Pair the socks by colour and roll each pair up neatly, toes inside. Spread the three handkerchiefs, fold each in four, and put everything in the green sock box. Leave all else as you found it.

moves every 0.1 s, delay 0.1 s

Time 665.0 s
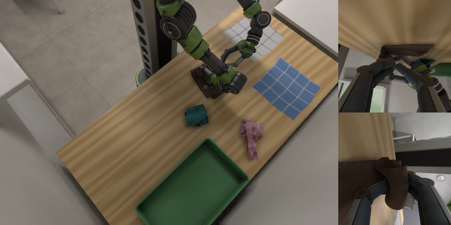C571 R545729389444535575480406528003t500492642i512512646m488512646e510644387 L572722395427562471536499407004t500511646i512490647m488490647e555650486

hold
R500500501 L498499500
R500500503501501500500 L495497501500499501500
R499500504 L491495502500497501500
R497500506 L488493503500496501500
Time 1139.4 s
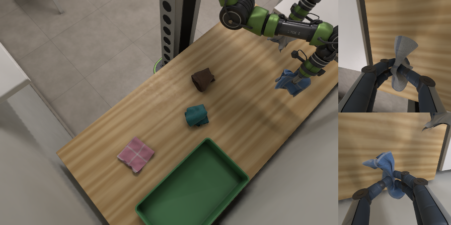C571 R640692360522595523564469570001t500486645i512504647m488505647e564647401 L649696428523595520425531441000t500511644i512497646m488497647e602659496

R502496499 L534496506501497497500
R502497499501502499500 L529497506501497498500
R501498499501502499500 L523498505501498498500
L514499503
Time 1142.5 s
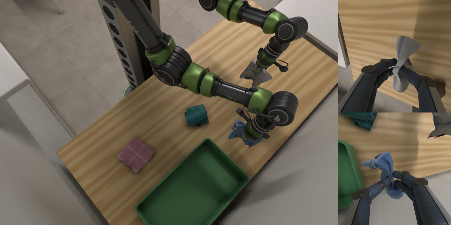C571 R579691299524594524566466567001t500486645i512504647m488505647e502646340 L601694369526594523429534439000t500511644i512497646m488497647e545658432

B495436500
B495440500
B495445500
B495450500
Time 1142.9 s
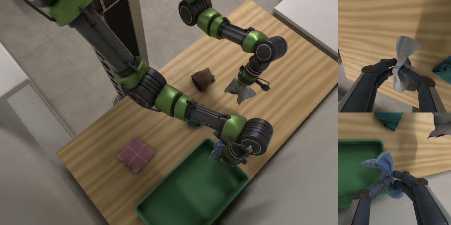C571 R557691278525594524566466567001t500486645i512504647m488505647e479646317 L579694348526594523429535439000t500511644i512497646m488497647e522658409

B496456500
B497462500
B498470500
B498477500
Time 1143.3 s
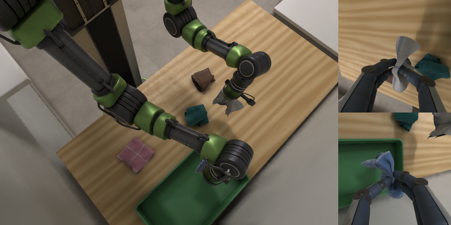C571 R544691266525594524566466567001t500486645i512504647m488505647e467646306 L567694336526594523429535439000t500511644i512497646m488497647e510658397

B498485500
B499492500
hold
hold
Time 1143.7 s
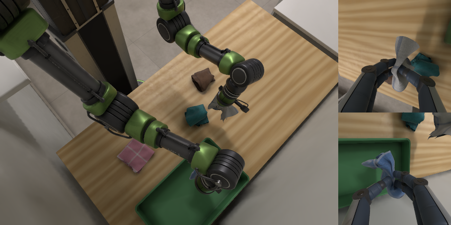C571 R540691262525594524566466567001t500486645i512504647m488505647e464646303 L563694332526594523429535439000t500511644i512497646m488497647e507658395

hold
hold
hold
hold
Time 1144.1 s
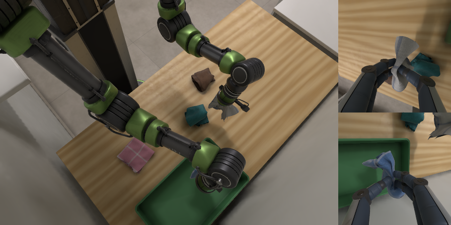C571 R541691262524594524566466567001t500486645i512504647m488505647e464646303 L563694332526594522429534439000t500511644i512497646m488497647e507658395

hold
hold
R500502502
R501504502501500499500
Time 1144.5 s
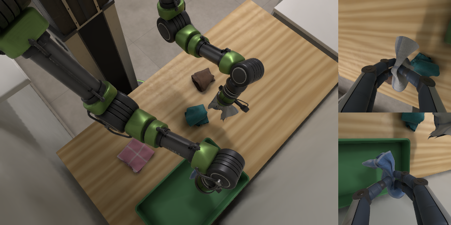C571 R540691262524594524566466567001t500486645i512504647m488505647e464646303 L563694332526594522429534439000t500511644i512497646m488497647e507658395

R502508503
R502511502502501498500
R502514503503501497500
R502515503503501497500
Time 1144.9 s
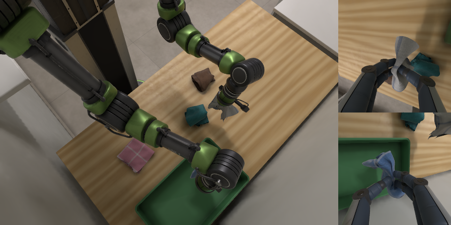C571 R541693263525593525566464566001t500486645i512504647m488505647e464646303 L563694332526594522429534439000t500511644i512497646m488497647e507658395

R502516502503500497500
R502516502502500497500
R501516502502500497500
R501515502502501497500
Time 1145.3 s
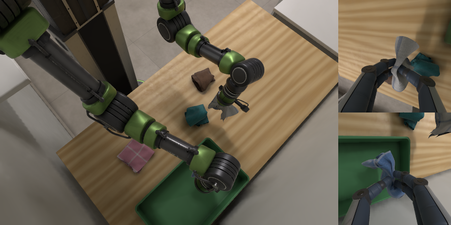C571 R542699263529592528565460564001t500486645i512504647m488505647e463646303 L563694332526594522429534439000t500511644i512497646m488497647e507658395

R500516501503501497500
R500516501503501497500
R499516501503500497500
R499515500502500498500
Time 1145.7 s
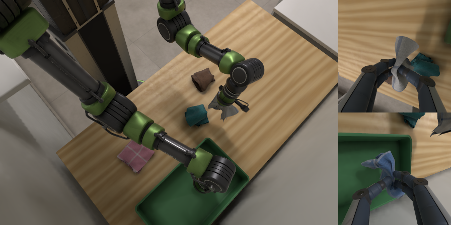C571 R543704264532590531564456563001t500486645i512504647m488505647e462647302 L563694332526594522429534439000t500511644i512497646m488497647e507658395

R498516500502500498500
R498516499
R497517499501500498500
R497517498501500498500
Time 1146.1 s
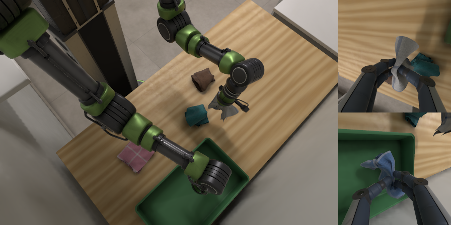C571 R543710264534588533563452561001t500486645i512504647m488505647e461647302 L563694332526594522429534439000t500511644i512497646m488497647e507658395

R496516498
R496514497501501499500
R494511496501501499500
R493509494
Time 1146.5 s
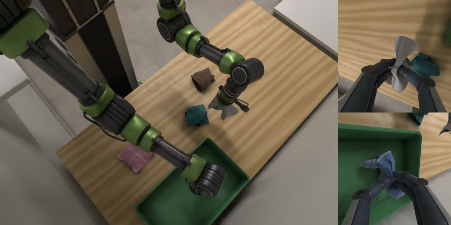C571 R542716263535587534562451561001t500486645i512504647m488505647e461647301 L563694332526594522429534439000t500511644i512497646m488497647e507658395

R490507492
R489506490
R487505489
R487505489
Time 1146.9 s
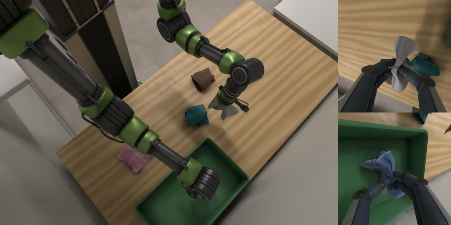C571 R539719260536586535562450560001t500486645i512504647m488505647e460647300 L563694332526594522429534439000t500511644i512497646m488497647e507658395

R487505489
R487505489
R487505489
R487506490
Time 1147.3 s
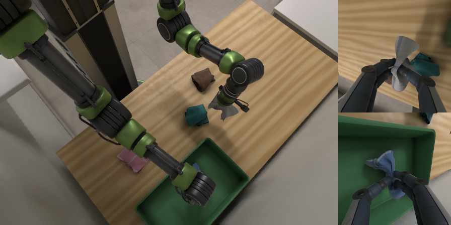C571 R535721256536586535562450560001t500486645i512504647m488505647e458648299 L563694332526594522429534439000t500511644i512497646m488497647e507658395

R488506490
R488505490
R488504491
R489504492
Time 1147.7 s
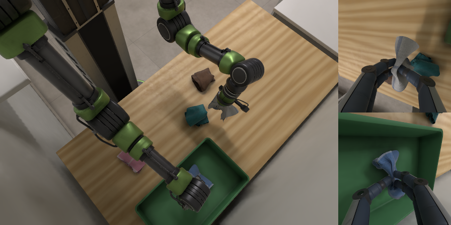C571 R531723252536586535562450560001t500486645i512504647m488505647e456648298 L563694332526594522429534439000t500511644i512497646m488497647e507658395

R491504493
R493503494
hold
hold
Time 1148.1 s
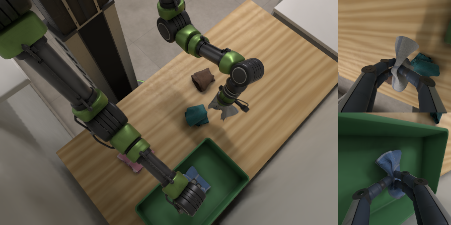C571 R528725249536586535562450560001t500486645i512504647m488505647e455648297 L563694332526594522429534439000t500511644i512497646m488497647e507658395

hold
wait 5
R498500500
R496501499500499500500
R494503496
